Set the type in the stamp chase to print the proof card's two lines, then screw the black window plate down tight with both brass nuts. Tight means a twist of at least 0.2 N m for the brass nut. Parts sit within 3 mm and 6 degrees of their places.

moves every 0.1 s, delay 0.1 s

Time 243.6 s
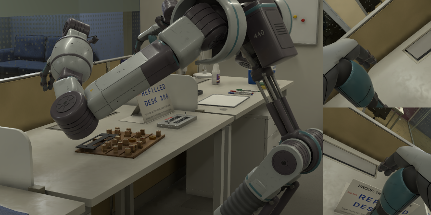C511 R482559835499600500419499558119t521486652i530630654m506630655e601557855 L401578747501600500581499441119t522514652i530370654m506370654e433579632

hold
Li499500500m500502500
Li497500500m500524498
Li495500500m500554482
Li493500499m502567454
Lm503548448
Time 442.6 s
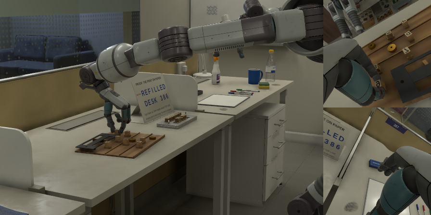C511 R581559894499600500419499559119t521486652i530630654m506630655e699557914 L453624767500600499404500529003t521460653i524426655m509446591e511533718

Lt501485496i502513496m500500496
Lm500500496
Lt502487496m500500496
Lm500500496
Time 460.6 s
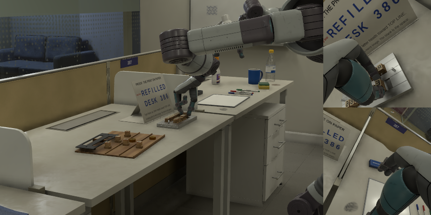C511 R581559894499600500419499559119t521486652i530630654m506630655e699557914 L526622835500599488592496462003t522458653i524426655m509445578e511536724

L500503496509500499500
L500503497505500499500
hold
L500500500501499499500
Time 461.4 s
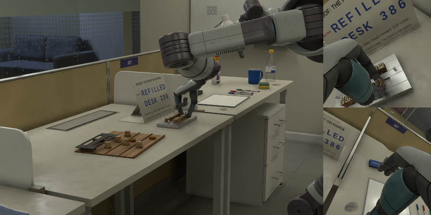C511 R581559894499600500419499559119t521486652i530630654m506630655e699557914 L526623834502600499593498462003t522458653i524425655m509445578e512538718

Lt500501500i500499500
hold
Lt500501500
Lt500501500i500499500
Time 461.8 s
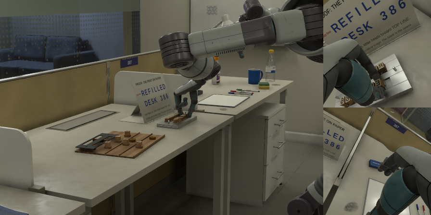C511 R581559894499600500419499559119t521486652i530630654m506630655e699557914 L526623834502600499593498462005t522460653i524423655m509445578e512538718

Lt500503500i499497500
Lt500504500i499496500
Lm500500502
Li500499500m500501503
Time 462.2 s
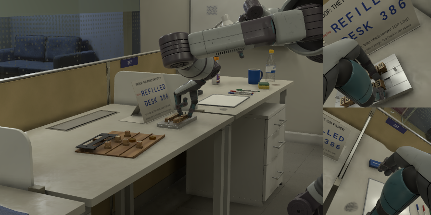C511 R581559894499600500419499559119t521486652i530630654m506630655e699557914 L526623834502600499593498462010t522463653i523421655m509445579e512538718

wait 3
Li500499500
hold
hold
L500494500
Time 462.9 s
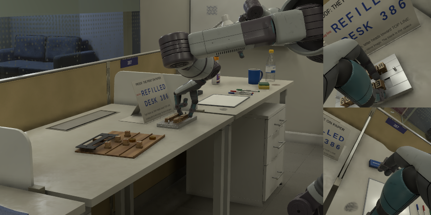C511 R581559894499600500419499559119t521486652i530630654m506630655e699557914 L526623834501600499593498462011t522464653i524421655m509446581e512538718

L500487499500501500500
L497478496m500500503e497485492
L494475489500503500500m500500507e497482484
L486479477500512500500m500500504e498479460
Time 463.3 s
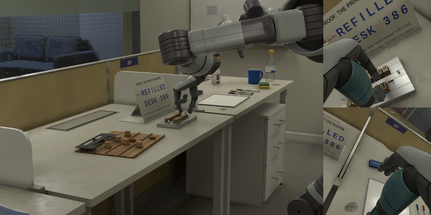C511 R581559894499600500419499559119t521486652i530630654m506630655e699557914 L525615832501600500592499460011t522464653i524420655m509446584e511534715

L479486465500521500500m500500503e502480438
L473493457500530500500m500500503e507478424
L474496457500535500500t499501500
L475500460500536499500m500500503
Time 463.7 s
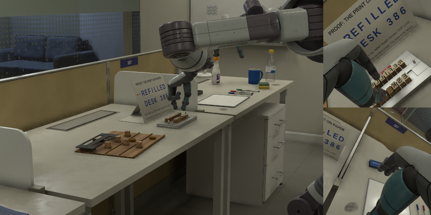C511 R580559894499600500419499559119t521486652i530630654m506630655e699557914 L516612817500600499571499429011t522464653i524420655m509446589e513525689

L477500463500534499500m499500503
L479500468501530499500e513477458
L482500472501526499500m500500502e510477471
L483500475501523499500e508480479
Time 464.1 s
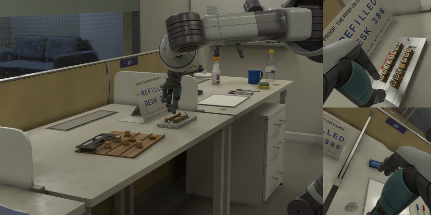C511 R581559894499600500419499559119t521486652i530630654m506630655e700557914 L508611804500600499535499406012t521465653i524420655m508446592e518517671

L484501476500522499500
L484500477500522499500
L485500477500521499500
L485501477500521499500e506511488
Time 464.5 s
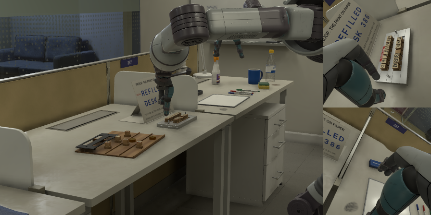C511 R581559894499600500419499559119t521486652i530630654m506630655e700557914 L502611794500600500505500400012t521465653i524420655m509446592e521514665

L484501475499523499500e506516488
L483502472499525499500e504515493
L482501471500527500500e502511497
L479501467500531500500e500508501
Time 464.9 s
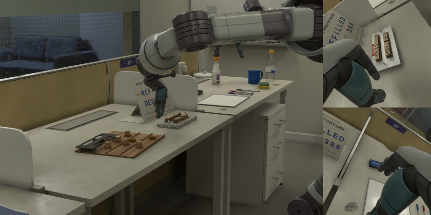C511 R581559894499600500419499559119t521486652i530630654m506630655e700557914 L495611783500600500471500404012t521465653i524420655m509446592e523519661

L476500462499535499500e496507508
L475500460499538499500e493506514
L474501459499539499500e492505517
L474501459498539500500e491503520
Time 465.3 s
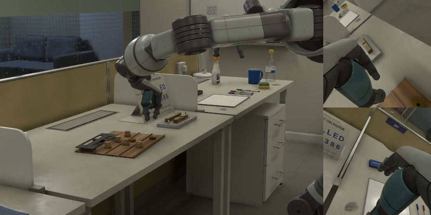C511 R581559894499600500419499559119t521486652i530630654m506630655e699557914 L486611768500600502428501430012t521465653i524420655m509446592e522522664

L474501459498539500500e489501524
L475500459498539500500e489500524
L474500459497539500500e490500524
L475503459497538500500e491500522
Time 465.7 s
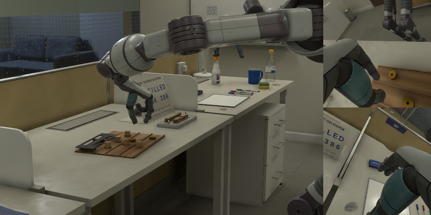C511 R581559894499600500419499559119t521486652i530630654m506630655e699557914 L475611751500600502403500477012t521465653i524420655m509446592e519522671

L475504460497536500500e493499518
L477507462497529501500e495501512
L479510466497520501500e497501508
L485513476498511501500e499503504
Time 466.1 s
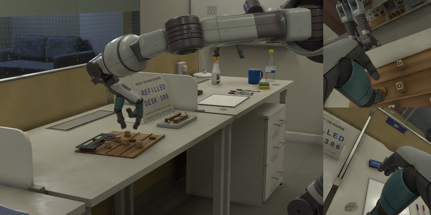C511 R580559894499600500419499559119t521486652i530630654m506630655e699557914 L466613736500600502402500518012t521465653i524420655m509446592e517522675

L492514487498505500500
L497509496
L499504499
hold
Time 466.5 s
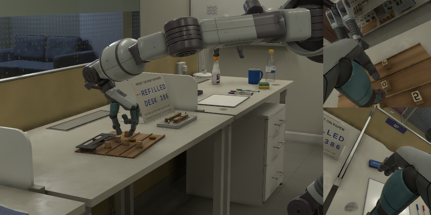C511 R580559894499600500419499559119t521486652i530630654m506630655e699557914 L464617732501600500402501522012t521465653i524420655m509446592e516524677

hold
hold
L501504498
L503507496500500501500
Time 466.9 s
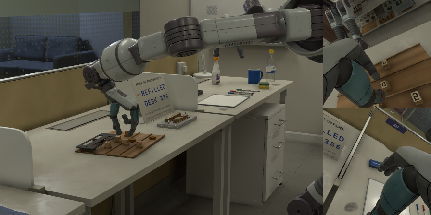C511 R581559894499600500419499559119t521486652i530630654m506630655e699557914 L464618732500600500402500522012t521465653i524420655m509446592e516524677

L502511496
L501513499
L500512500
L500509500
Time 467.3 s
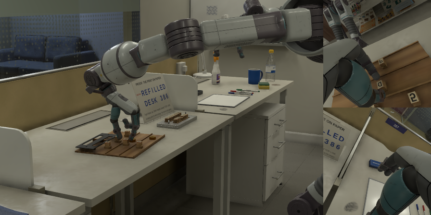C511 R581559894499600500419499559119t521486652i530630654m506630655e699557914 L465623731500600500402500522012t521465653i524420655m509446592e517526676

L500504500
hold
hold
hold
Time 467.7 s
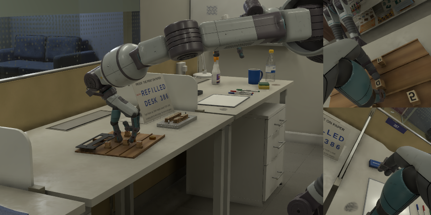C511 R581559894499600500419499559119t521486652i530630654m506630655e699557914 L465624731499600500402499522012t521465653i524420655m509446592e517526677

hold
Lt500497500i500503500
Lt500496500i500504500
Lt500496500i500504500
Lt500496500i500504500
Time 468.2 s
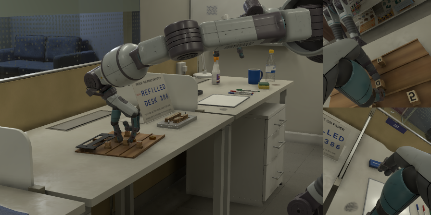C511 R581559894499600500419499559119t521486652i530630654m506630655e699557914 L465624731499600500402499522007t521462653i524423655m509446592e517526677

Lt500496500i500504500
Lt500499500i500502500
Lt501497499i501504499
Lt501491497i502509497m500500497
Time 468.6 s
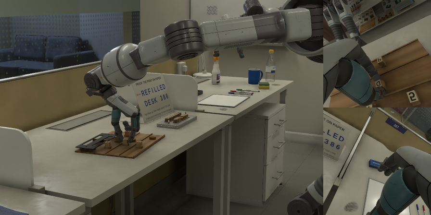C511 R581559894499600500419499559119t521486652i530630654m506630655e699557914 L465624731499600500402499522005t521461653i524425655m509446592e517526677

Lt501487496i502513495m500501496
hold
Lt502487496i502513496m500500496
Lm500500496
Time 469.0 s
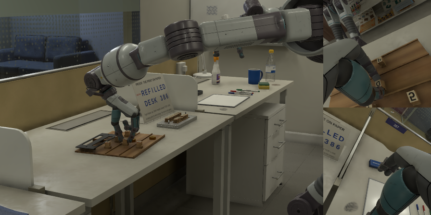C511 R581559894499600500419499559119t521486652i530630654m506630655e699557914 L465624731499600500402499522002t521459653i524426654m509447588e517526677

Lm500500496
Lm500500496
hold
Lm500500496
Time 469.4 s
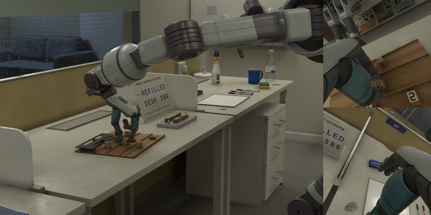C511 R581559894499600500419499559119t521486652i530630654m506630655e699557914 L465624731499600500402499522002t521459652i524426655m509446583e517526677

L500497500
L500491500
L500483502t502488497m500498498
L502476504e500488497
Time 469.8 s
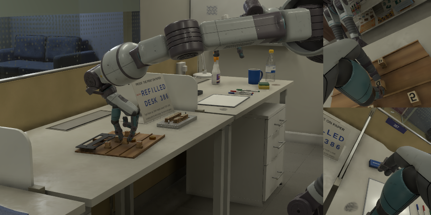C511 R580559894499600500419499559119t521486652i530630654m506630655e699557914 L465620731499600500402499522002t521459652i524426655m509446580e517525676

L508475513500495499500
L516479526499488499500
L522487536498479499500
L524492541498471500500e501498496
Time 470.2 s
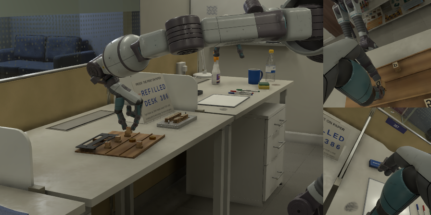C511 R581559894499600500419499559119t521486652i530630654m506630655e700557914 L470612740500600498400500507003t521459653i524426655m509444579e517522675

L525496542499465500500e503498491
L525497542499463500500e504499489
L525497542499463500500e506499486
L525498543500463501500e506498485
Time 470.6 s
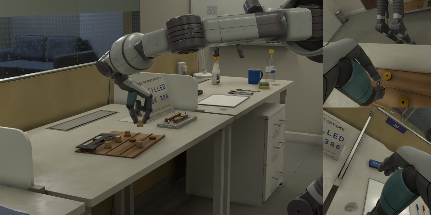C511 R581559894499600500419499559119t521486652i530630654m506630655e699557914 L480610757500600494409498459003t521459653i524426655m509444579e518521672

L525499543500463501500e506498485
L524498543500463502500e506496486
L525498543499463502500e505495489
L525498542500463502500e503493493
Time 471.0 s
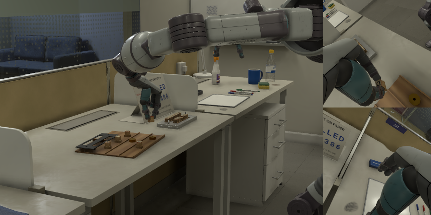C511 R580559894499600500419499559119t521486652i530630654m506630655e699557914 L490610775501600490441493419003t521459653i524426655m509444579e520519668

L524500540500465503500e501489497
L522499537500468503500e498486504
L521498535499471503500e496483508
L519498532499473503500
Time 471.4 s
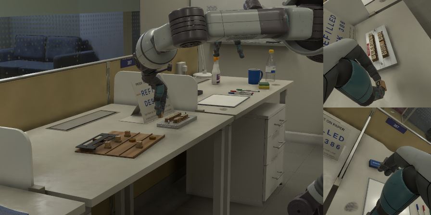C511 R581559894499600500419499559119t521486652i530630654m506630655e699557914 L499609789503599488483488402003t521459653i524426655m509444579e519514669

L518499530500475503500
L517498529500475504500e494494517
L518499529499475504500e493505520
L518499532498474504500e492518522
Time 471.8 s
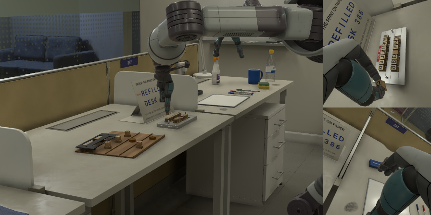C511 R581559894499600500419499559119t521486652i530630654m506630655e699557914 L506608801503599486519486403003t521459653i524426655m509444579e516511676

L519501534498472504500e491529528
L521500538498469505500e490533539
L524499542498466506500e489528554
L525498544497464507500e488517568
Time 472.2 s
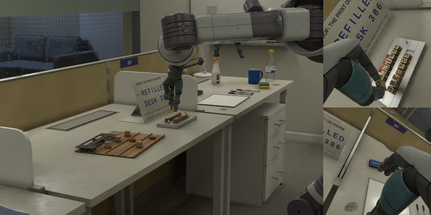C511 R580559894499600500419499559119t521486652i530630654m506630655e699557914 L515609816505599484558484420003t521459653i524426655m509444579e512523691

L526499545497464507500e491511580
L527503545496467507500e496513585
L525506542496473506500e502514581
L521513534497482504500e505513564
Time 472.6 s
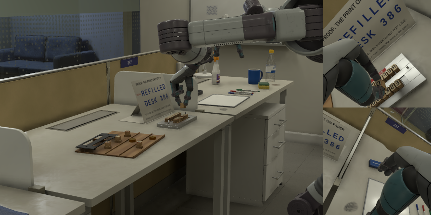C511 R581559894499600500419499559119t521486652i530630654m506630655e699557914 L525609833505598482588487454003t521459653i524426655m509444579e510528722

L514517524499491503500
L507517512499497502500
L502512503t503488497
L500506500
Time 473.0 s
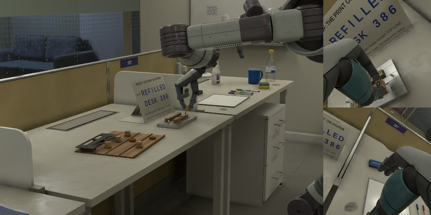C511 R581559894499600500419499559119t521486652i530630654m506630655e699557914 L529615839504598480592488462003t522459653i524426655m509444579e512532734

hold
L500501500
hold
hold
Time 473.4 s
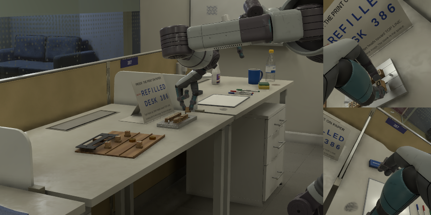C511 R581559894499600500419499559119t521486652i530630654m506630655e699557914 L529616839504598480592489462003t522459653i524426655m509444579e512532734

L499501499
L498502498500500501500
L498504498
L499505499
L500506499
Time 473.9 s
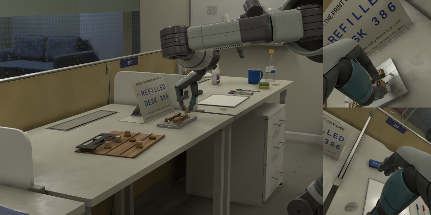C511 R581559894499600500419499559119t521486652i530630654m506630655e699557914 L528617839503598480592489462003t522459653i524426655m509444579e512533733

L500506500
L500506499
L500506499
L500506499
